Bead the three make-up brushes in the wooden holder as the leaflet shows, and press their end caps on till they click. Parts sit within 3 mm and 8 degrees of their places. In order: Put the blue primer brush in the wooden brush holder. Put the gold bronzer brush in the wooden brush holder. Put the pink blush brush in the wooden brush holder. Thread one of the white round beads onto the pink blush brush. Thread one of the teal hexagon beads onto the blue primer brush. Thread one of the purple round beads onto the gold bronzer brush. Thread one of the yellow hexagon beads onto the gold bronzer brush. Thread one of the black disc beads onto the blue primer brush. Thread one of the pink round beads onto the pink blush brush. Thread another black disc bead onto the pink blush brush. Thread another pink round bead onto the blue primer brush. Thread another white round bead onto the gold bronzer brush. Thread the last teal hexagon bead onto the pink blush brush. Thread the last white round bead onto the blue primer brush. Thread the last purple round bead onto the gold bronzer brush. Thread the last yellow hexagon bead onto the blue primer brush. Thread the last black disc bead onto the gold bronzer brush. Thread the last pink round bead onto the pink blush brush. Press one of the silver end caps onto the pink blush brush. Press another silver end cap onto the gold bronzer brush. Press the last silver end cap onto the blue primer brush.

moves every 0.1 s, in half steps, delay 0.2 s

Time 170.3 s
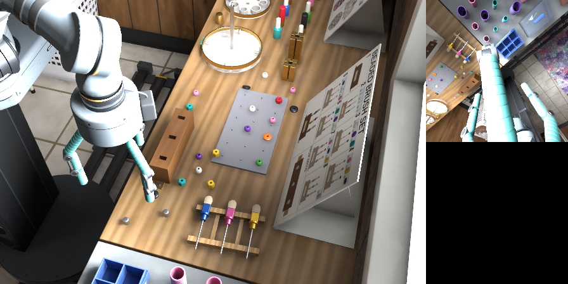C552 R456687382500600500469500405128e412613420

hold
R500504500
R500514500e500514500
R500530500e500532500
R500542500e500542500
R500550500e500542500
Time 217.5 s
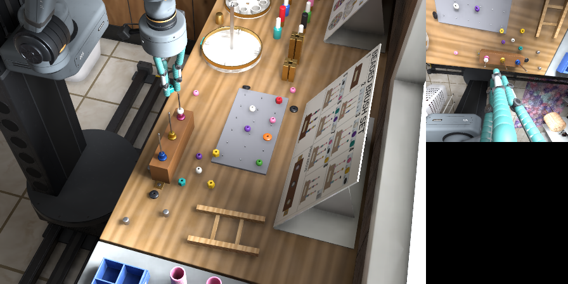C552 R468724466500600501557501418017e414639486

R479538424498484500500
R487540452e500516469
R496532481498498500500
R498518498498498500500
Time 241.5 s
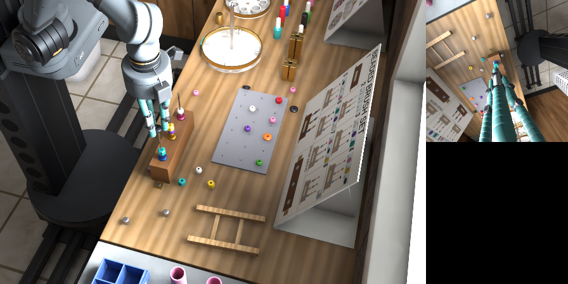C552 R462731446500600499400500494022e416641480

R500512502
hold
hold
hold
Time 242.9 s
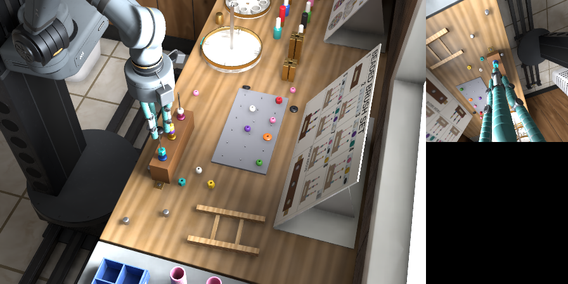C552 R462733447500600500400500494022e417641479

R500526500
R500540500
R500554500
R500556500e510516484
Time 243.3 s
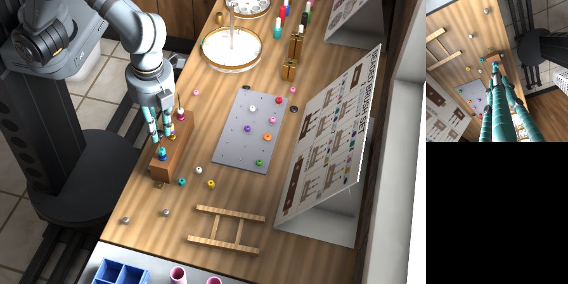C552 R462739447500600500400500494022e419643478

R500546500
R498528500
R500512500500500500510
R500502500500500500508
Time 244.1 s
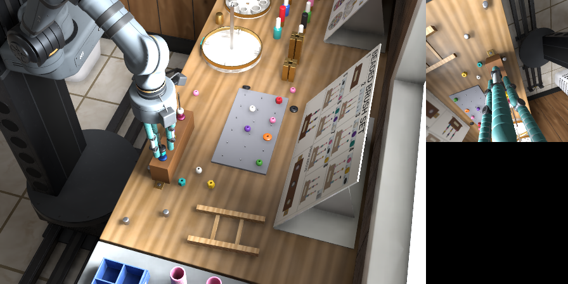C552 R462750447500600500400500494031e421645475

R500482500
R500458500
R500434500
R504424503500500500495
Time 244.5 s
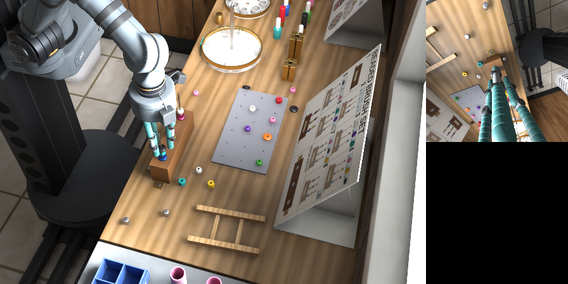C552 R462746447500600500400500494031e419644476

R516438510500504500500
R537462520500508502500
R564488536502514502500
R586506547502520502500
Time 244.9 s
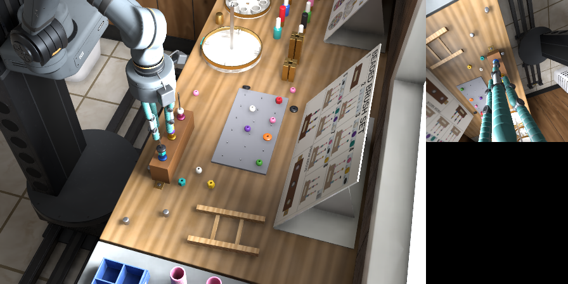C552 R466733449501600500400501497026e419642480

R595518553500522500500
R597526553498522500500
R595532553498522500500
R596534551500522498500
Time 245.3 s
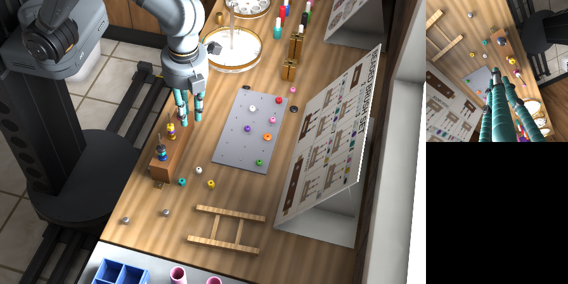C552 R488737461499600500401499515026e435646483

R594538550500522498500
R592540550498524498500
R592542550498524498500
R592546550498522498500e575560524
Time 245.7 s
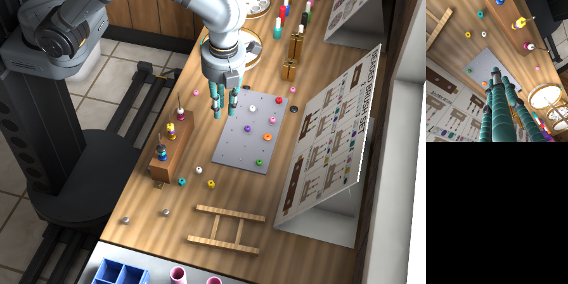C552 R506744470499600500405499530026e453654488

R590550547498522498500e574564526
R588554547500520498500
R581558542501520496500
R570562535499518496500
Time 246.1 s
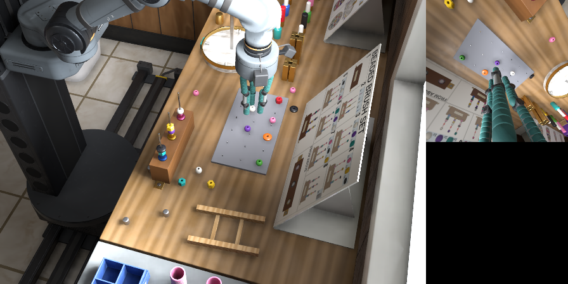C552 R527756483498600501412498547026e470668494

R545554522498512498500
R521542508
R508522500
hold
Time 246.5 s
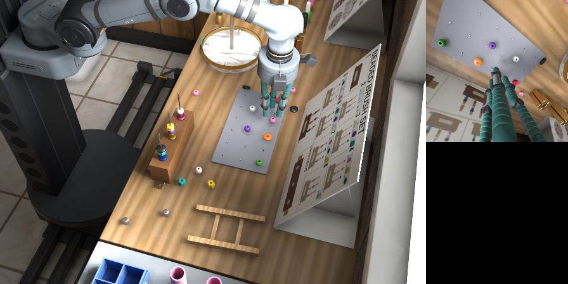C552 R535766487498600500416499554026e480680499

hold
hold
R498512498
R496526497
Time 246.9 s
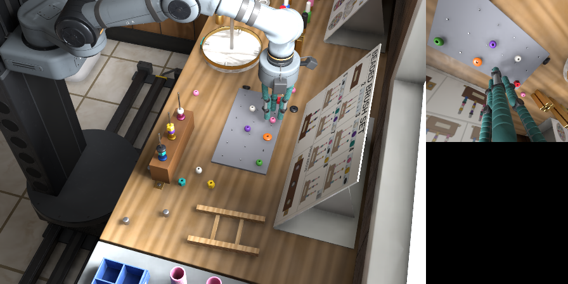C552 R536767487499600500416500554026e480680498

R496530497
R498528500
R500516500
hold
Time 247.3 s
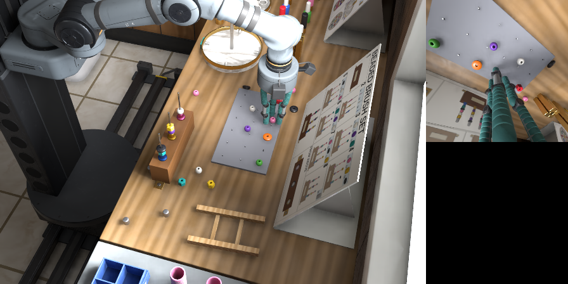C552 R535773486499600500415499553026e480682498

hold
R500500500500502498488
hold
R500500500500500500500
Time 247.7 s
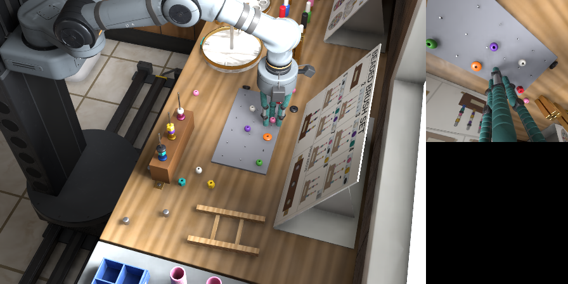C552 R535774486500600500416500554026e480682498

hold
hold
hold
R500498500
R498484500
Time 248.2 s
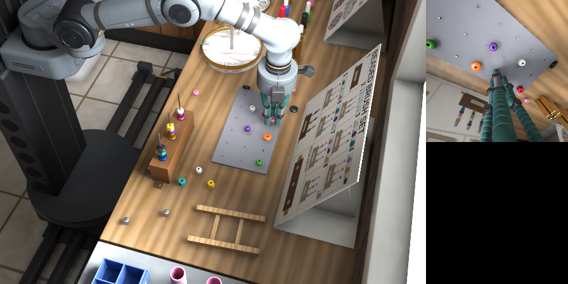C552 R535773486500600500416500554016e480682498

R494464499
R476444497
R454430496
R436426493
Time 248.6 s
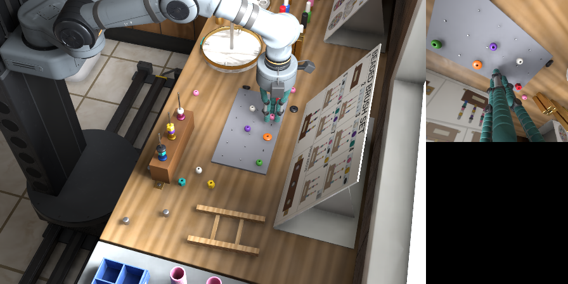C552 R533767486500600500416500554016e477677497

R424430492
R418434491
R414438492
R412440492
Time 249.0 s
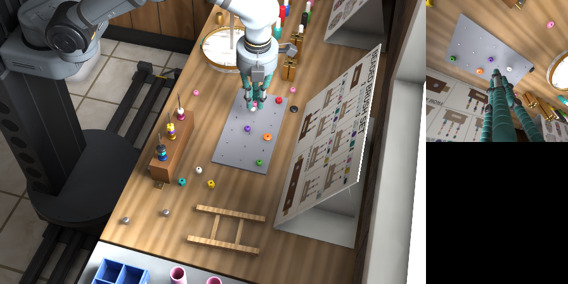C552 R515749484501600500416501554016e462659495

R412444492
R410446491
R408450491e414462492
R404454490
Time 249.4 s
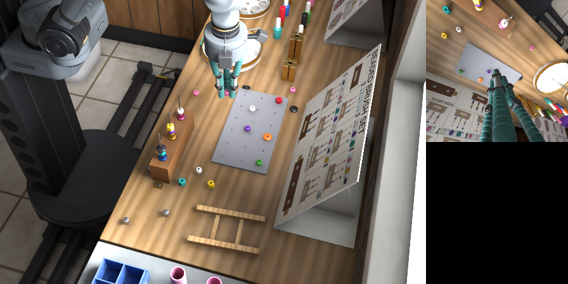C552 R499739483502600500416501554016e443646494

R404460488
R414474490
R428492493
R454510496
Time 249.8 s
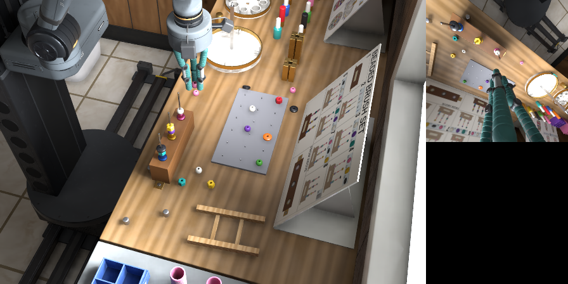C552 R479730480502600500416501554016e423639493

R480520498
R496518499
hold
hold
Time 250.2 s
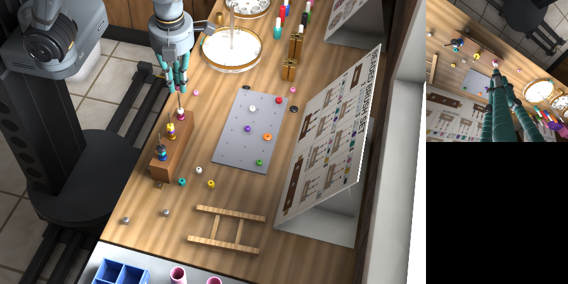C552 R473733480500600500416500554016e419638493

hold
R500506500
R498514500
R498520500
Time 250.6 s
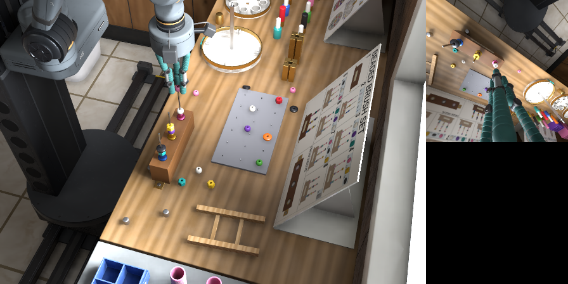C552 R473734480500600500416500554016e420638493

R498526500
R500542498
R500556498
R500556500
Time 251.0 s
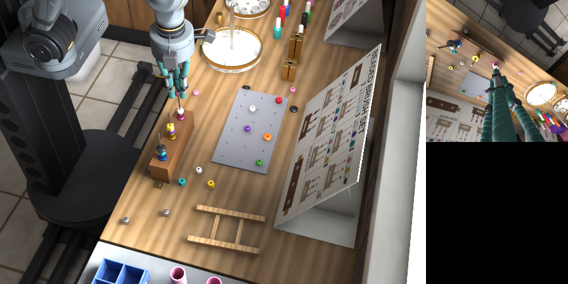C552 R473740480500600500416500554016e422639492

R500548500
R498530500
R500512500500500500509
hold
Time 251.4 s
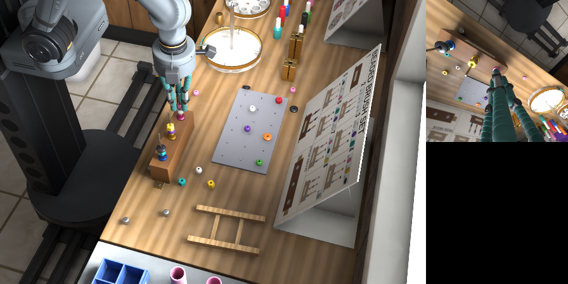C552 R473750480500600500416500554016e427642491

hold
R500500500
hold
hold
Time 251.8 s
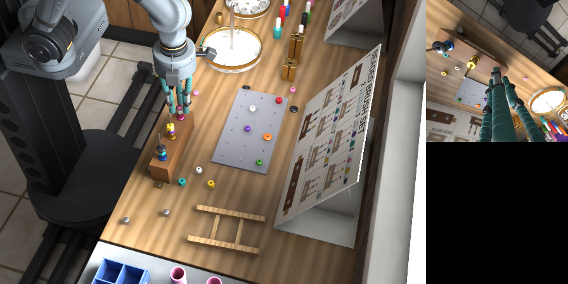C552 R473751480500600500416500554025e427642491

R500480500
R500458500
R500436500
R502424502500500500520
R516432513500496500500
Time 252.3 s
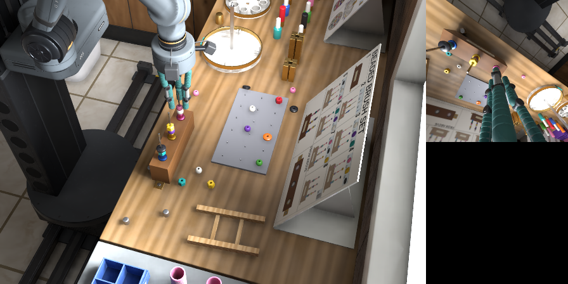C552 R473742479500600500416500554025e423640492

R531452527500492500500
R556478544500490502500
R575500561500488502500
R585516571500486502500
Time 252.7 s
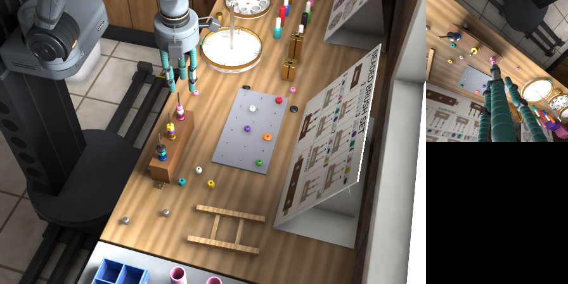C552 R481731487500600500413500549045e424639495

R585524571500484500500
R582532568500484498500
R580540566500484498500e575538530
R579548563500486498500
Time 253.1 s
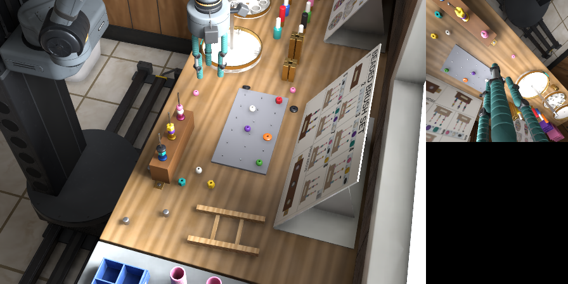C552 R497736500499600500408499540045e442644502

R577554561500486498500
R574562558499484496500
R564572554499486496500
R552580544501488496500
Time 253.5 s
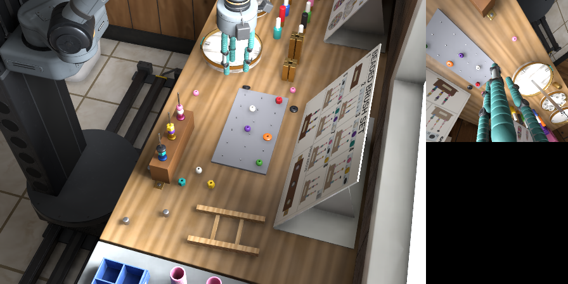C552 R514748513499600500404499529045e459654510

R541582531500488498500
R523568515
R509546506
R502522500
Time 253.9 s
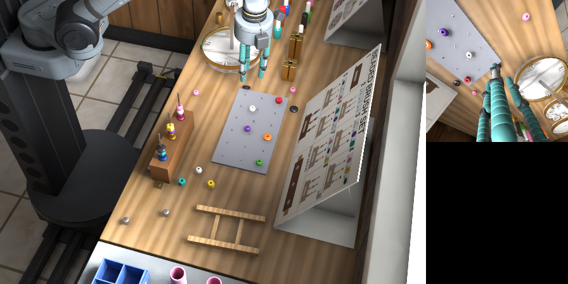C552 R523765521499600499402499522045e470665516

hold
R500502500
hold
R500502498
